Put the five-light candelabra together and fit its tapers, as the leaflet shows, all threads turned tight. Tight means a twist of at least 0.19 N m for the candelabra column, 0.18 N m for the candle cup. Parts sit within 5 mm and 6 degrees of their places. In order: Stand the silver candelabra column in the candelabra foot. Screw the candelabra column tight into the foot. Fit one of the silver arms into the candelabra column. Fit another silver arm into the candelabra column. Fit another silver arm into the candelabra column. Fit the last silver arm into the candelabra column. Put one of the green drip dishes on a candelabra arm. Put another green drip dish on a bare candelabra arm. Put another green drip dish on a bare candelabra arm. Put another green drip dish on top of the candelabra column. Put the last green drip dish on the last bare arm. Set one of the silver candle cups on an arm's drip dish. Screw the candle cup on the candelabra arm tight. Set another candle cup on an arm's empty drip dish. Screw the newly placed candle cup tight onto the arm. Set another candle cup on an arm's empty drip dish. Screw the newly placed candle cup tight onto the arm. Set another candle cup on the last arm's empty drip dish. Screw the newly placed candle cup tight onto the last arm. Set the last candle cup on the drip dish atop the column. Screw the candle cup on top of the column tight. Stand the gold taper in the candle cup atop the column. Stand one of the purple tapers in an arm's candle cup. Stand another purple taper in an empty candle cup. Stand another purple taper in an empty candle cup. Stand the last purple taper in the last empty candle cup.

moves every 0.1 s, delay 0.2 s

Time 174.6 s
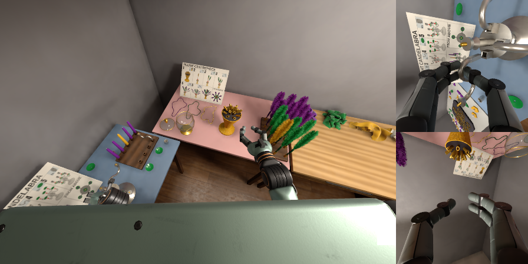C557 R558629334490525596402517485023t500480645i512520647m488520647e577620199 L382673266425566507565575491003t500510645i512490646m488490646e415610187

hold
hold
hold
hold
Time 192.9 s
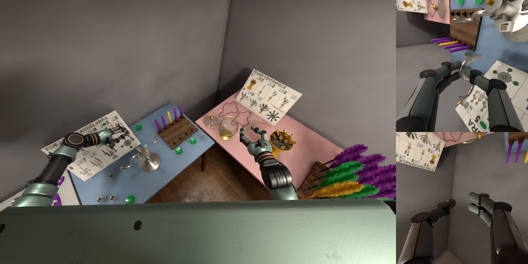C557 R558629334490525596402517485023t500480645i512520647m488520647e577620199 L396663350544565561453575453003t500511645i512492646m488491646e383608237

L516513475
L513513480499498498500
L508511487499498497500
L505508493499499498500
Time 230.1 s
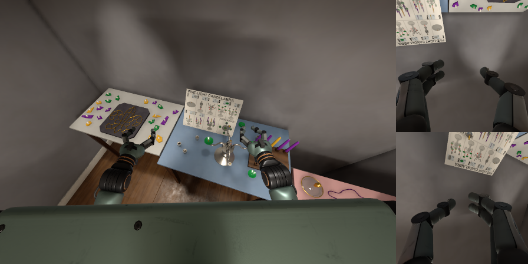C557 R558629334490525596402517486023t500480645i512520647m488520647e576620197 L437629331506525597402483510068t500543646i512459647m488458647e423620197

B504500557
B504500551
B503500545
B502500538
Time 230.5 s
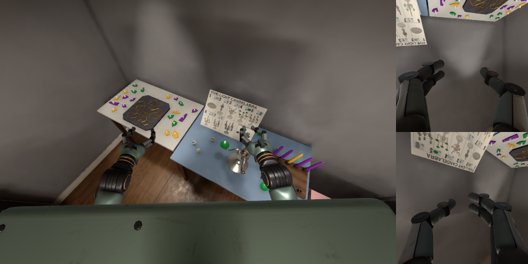C557 R558629334490525596402517486023t500480645i512520647m488520647e576620198 L437629331506525597402483510068t500543646i512459647m488458647e424620197

B502500531
B502500523
B501500514
B500500507
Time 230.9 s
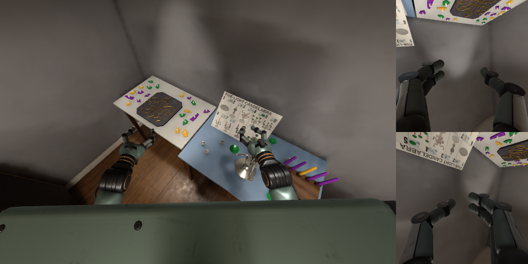C557 R558629334490525596402517486023t500480645i512520647m488520647e576620199 L437629331506525597402483510068t500543646i512459647m488458647e424620196

hold
hold
hold
hold
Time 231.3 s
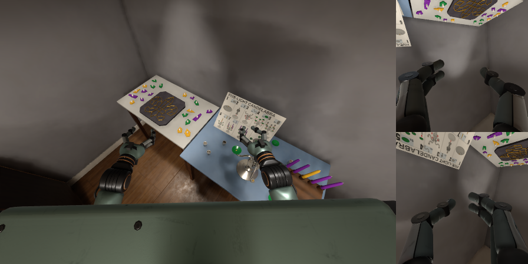C557 R558629334490525596402517486023t500480645i512520647m488520647e577620199 L437629331506525597402483510068t500543646i512459647m488458647e424620196

hold
R503508488496499495500t500493500i500507500m500507500
R506518474492498489500t500484500i500515500m500515500
R509527461489496484500t500479500i500521500m500521500
R511533452488494481500m500516500
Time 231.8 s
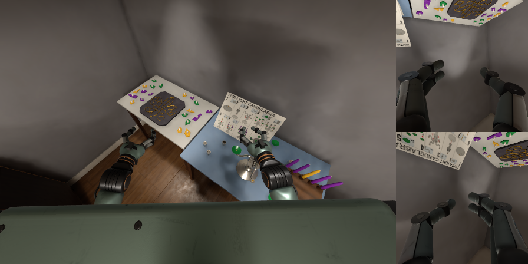C557 R559630332490527596403519485026t500478645i512521647m488521647e578618198 L437629331506525597402483510068t500543646i512459647m488458647e424620195

R512536449486494482500
R513538448483495484500
R513538450480497489500
R513539451477499493500
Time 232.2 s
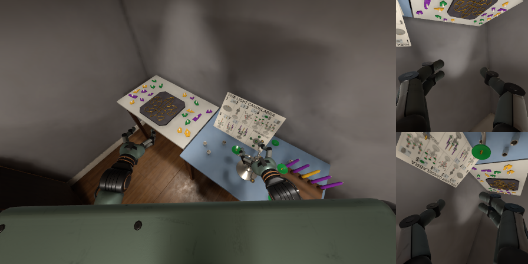C557 R563644313492546588412539472065t500458645i512540647m488540647e588605186 L437629331506525597402483510068t500543646i512459647m488458647e424620196

R514540452473502497500
R515541454469504500500
R522542458467503500500
R531543463467499498500
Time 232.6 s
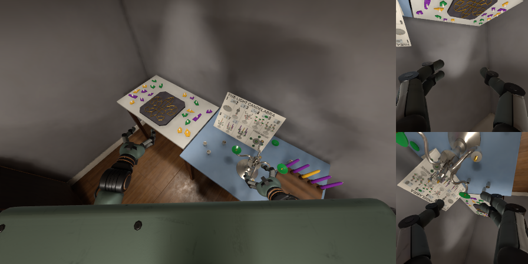C557 R570663289498576565417534457067t500457645i512542647m488541647e601592183 L437629331506525597402483510068t500543646i512459647m488458647e424620196

R540539470473496498500
R547536476479495498500
R553533478484497499500
R555531479488501500500
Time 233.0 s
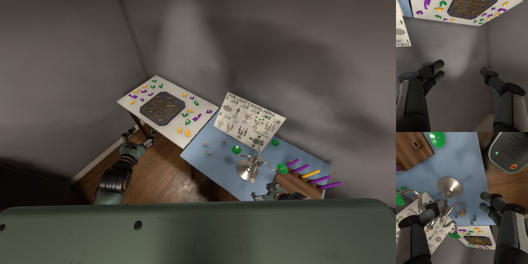C557 R581679275499595531418517446067t500457645i512542647m488542647e617587196 L437629331506525597402483510068t500543646i512459647m488458647e424620196

R555529479492510502500
R557529479494519503500
R556527479495529504500
R557527480495538504500
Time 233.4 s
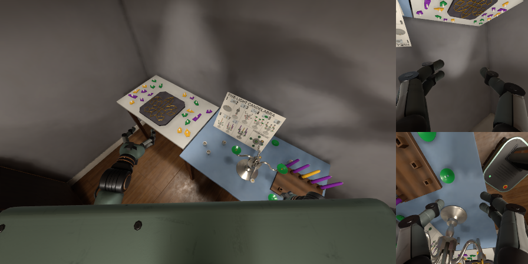C557 R604693265499599513416506446067t500457645i512542647m488542647e630577210 L437629331506525597402483510068t500543646i512459647m488458647e424620195

R554526481495543503500
R550525483495544502500
R540520486495537501500
R529514489496527501500
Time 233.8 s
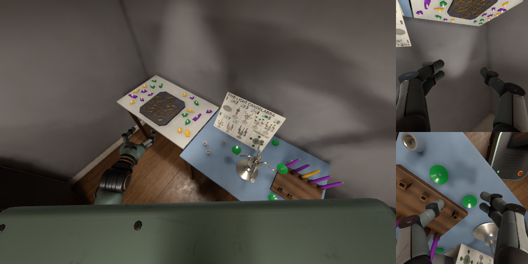C557 R628705257498600507400498494067t500457645i512542647m488542647e629579211 L437629331506525597402483510068t500543646i512459647m488458647e424620196

R517508493497516500500
R510504496498509499500
R504501499499504499500
R502500499
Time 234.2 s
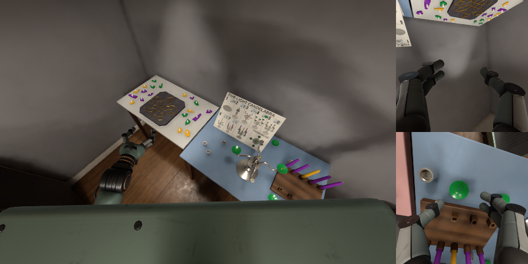C557 R641712252498600502406497535067t500457645i512542647m488541647e625587210 L437629331506525597402483510068t500543646i512459647m488458647e424620196

R500500499500501500500
hold
hold
hold
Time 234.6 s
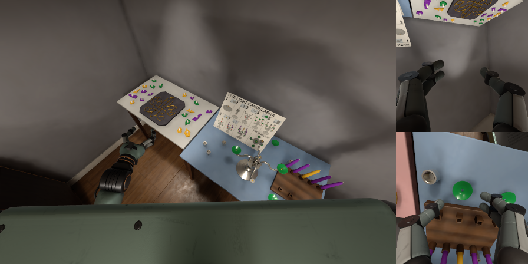C557 R643713251498600501408498539067t500457645i512542647m488542647e625588211 L437629331506525597402483510068t500543646i512459647m488458647e424620196

hold
hold
R499499501
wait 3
R499512500
R499526501
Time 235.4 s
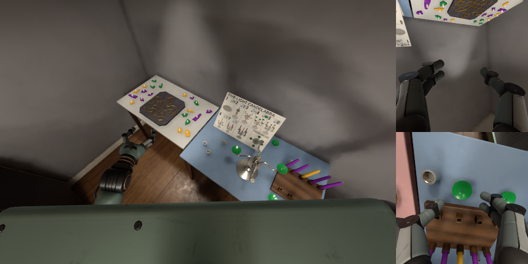C557 R643713251498600501408498539067t500457645i512542647m488542647e625589211 L437629331506525597402483510068t500543646i512459647m488458647e424620196

R498531501
R498528500
R499520500
R499514500
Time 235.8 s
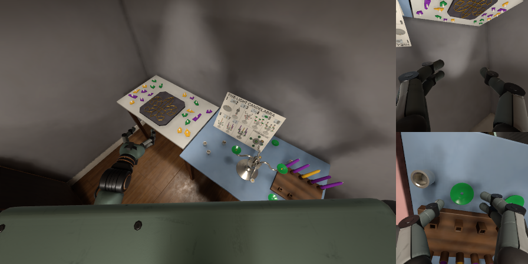C557 R642722252498600501408498539067t500457645i512542647m488542647e618599212 L437629331506525597402483510068t500543646i512459647m488458647e424620196

R499507500
R499503499
hold
hold
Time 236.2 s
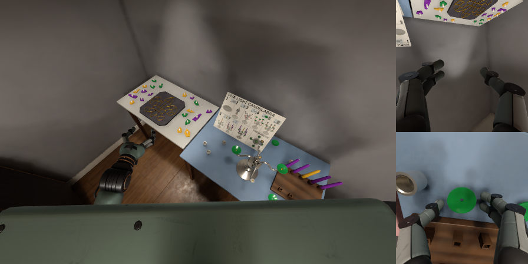C557 R642729252498600501408498539067t500457645i512542647m488542647e613606215 L437629331506525597402483510068t500543646i512459647m488458647e424620196

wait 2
Rt500505501i500495500m500495500
hold
Rt500505500i500495500m500495500
Rt500505500i500495500m500495500
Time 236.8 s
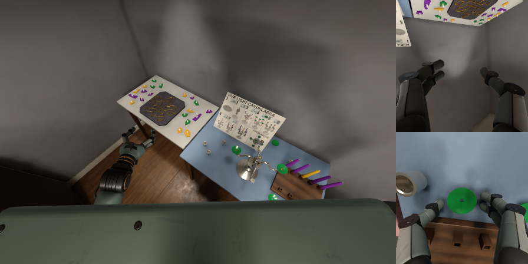C557 R642729252498600501408498539066t500458645i512541647m488541647e613606215 L437629331506525597402483510068t500543646i512459647m488458647e424620196

Rt500505500i500495500m500495500
R499500500t500505500i500495500m500495500
Rt500505500i500495500m500495500
Rt500505500i500495500m500495500
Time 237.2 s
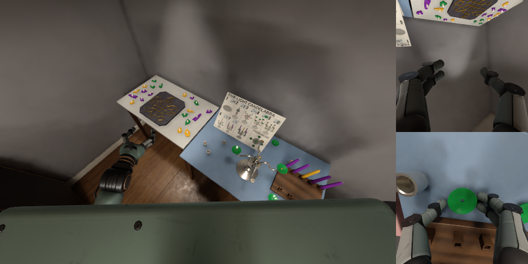C557 R642729252499600501408499539054t500462646i512534647m488534647e613606215 L437629331506525597402483510068t500543646i512459647m488458647e424620196

Rt500501500i500494500m500495500
Rt500503499i500498499m500498499
Rt500509498i500495498m500495498
Rt500515497i500492498m500492498
Rt500515497i500491498m500491498
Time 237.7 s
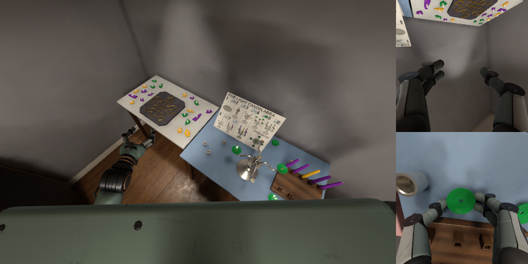C557 R642729251499600501408499539050t500463646i512530647m488530647e613606215 L437629331506525597402483510068t500543646i512459647m488458647e424620196

Rt500515497i500490498
Rm500491498
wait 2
R499493500
R498486501500498500500
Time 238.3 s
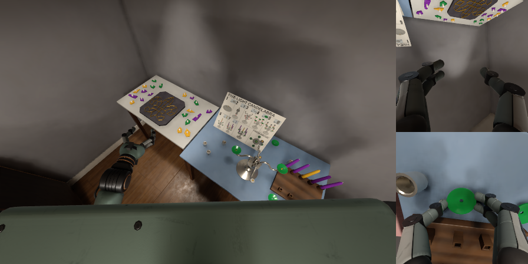C557 R642729251499600501408498539048t500465645i512530646m488530646e613606215 L437629331506525597402483510068t500543646i512459647m488458647e424620196

R491483505500491500500
R481483511500483500500
R469478518500474499500
R460473524500468499500
